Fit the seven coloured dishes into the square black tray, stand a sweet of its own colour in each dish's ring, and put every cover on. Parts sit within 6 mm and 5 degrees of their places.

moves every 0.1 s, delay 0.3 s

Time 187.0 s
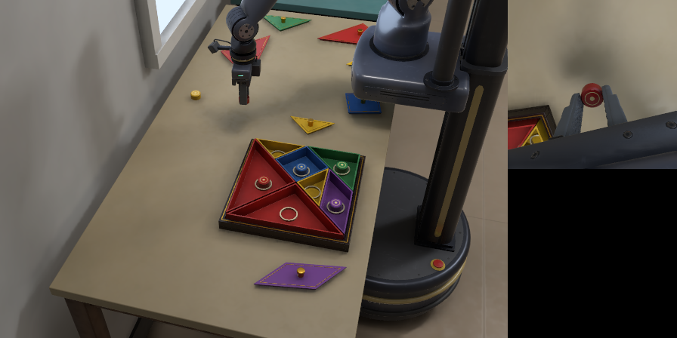C543 R489752583499600501512499599029e534623599

R516500448
R515499448
R515499449
R515499449
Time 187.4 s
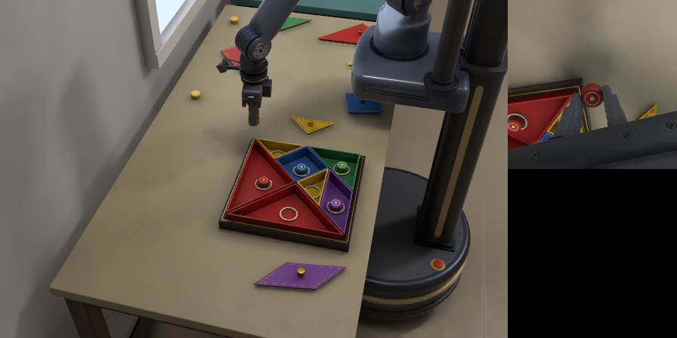C543 R496752560499600500511500599029e538624586

R515499449
R515499449
R515499448499499500500
R515499448
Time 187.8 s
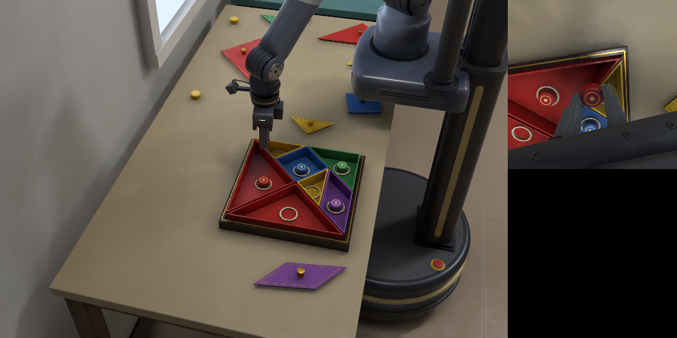C543 R503752538499600500511500599029e543627574

R515500449
R515500449
R515502450500499500500
R513505458
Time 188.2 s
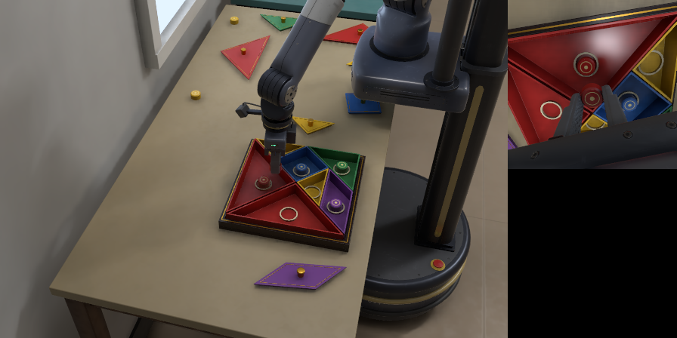C543 R510752515499600500510500599029e548632562

R510508468
R505506484
R502502495
hold
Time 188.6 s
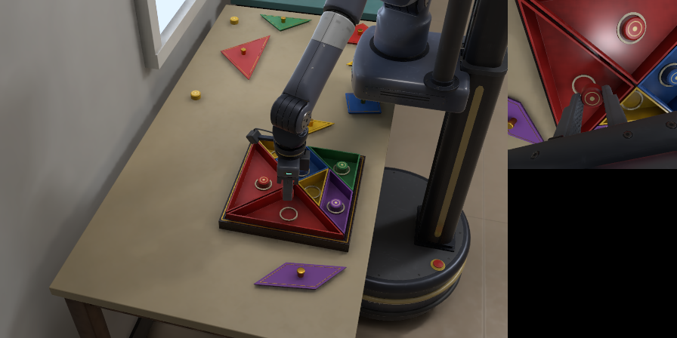C543 R516754495499600501510499600029e552641551

hold
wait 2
R499499502
hold
R500499502
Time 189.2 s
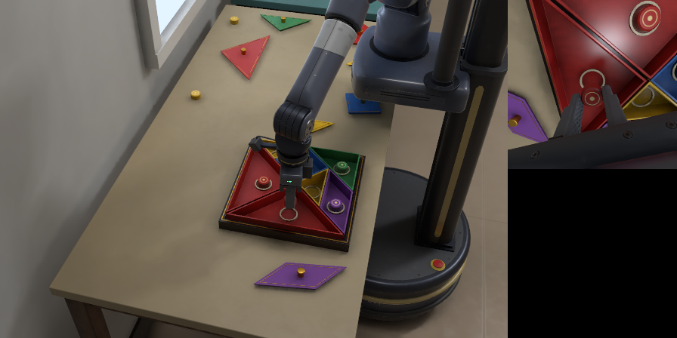C543 R517755492499600500510500600029e553645549

hold
hold
hold
R500504501
R500509501
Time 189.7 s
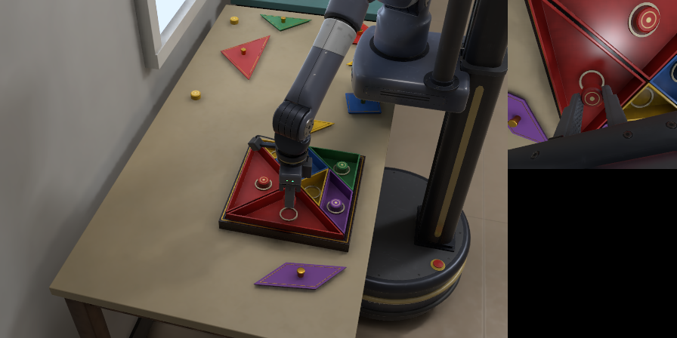C543 R516755492499600500510500600029e553644549

R500513501
R500515501
R500515501
R501514501
R501510500
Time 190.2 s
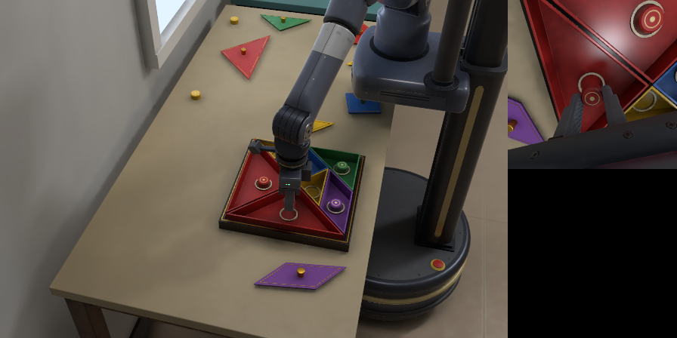C543 R516759492499600500510500600029e552647548

R501506500
R500503501
R500500501
hold
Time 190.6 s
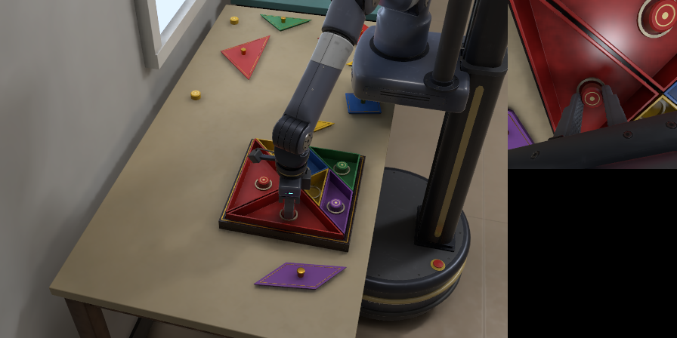C543 R516765492499600500510500600029e551651547

hold
R500500501500500500508
hold
hold
hold
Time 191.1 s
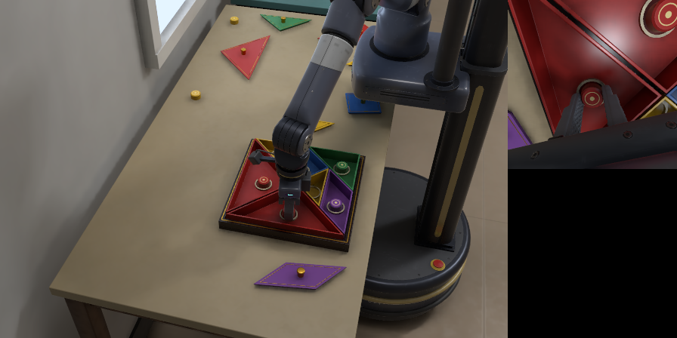C543 R516765492499600500510500600029e551651547

R501492501
R501479501
R496473510500497500500
R488476527500492499500
